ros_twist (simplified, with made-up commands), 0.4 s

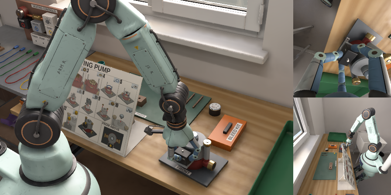R 247 -281 97, 9 -1 -100, 99 -7 9, 35, tips 0 -6 142, 32 16 146, -31 16 146. Base. Camera -443 -704 936, 63 50 -59, 57 -82 -7

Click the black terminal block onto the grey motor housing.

twist: {linear: {x: 0.000, y: 0.000, z: 0.000}, angular: {x: 0.00, y: 0.00, z: 0.00}}
gripper: {position: 0.081}
thumb: {thumb_x: 0.000, thumb_y: -0.085, thumb_z: 0.010}
index: {index_x: 0.035, index_y: 0.024, index_z: 0.001}
middle: {middle_x: -0.035, middle_y: 0.024, middle_z: 0.002}
cmd_vel: {linear: {x: 0.000, y: 0.000}, angular: {z: 0.000}}
